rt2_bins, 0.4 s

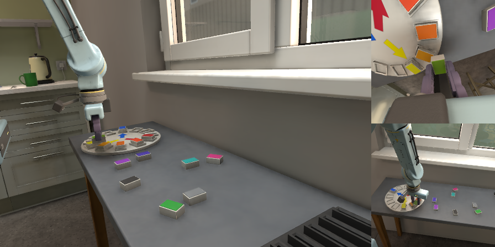R 424 -204 65, -1 0 -100, -20 -98 0, 23. Camera 299 -921 245, 48 85 -24, 86 -51 -7

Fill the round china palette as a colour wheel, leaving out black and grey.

0 126 200 123 127 127 109 186
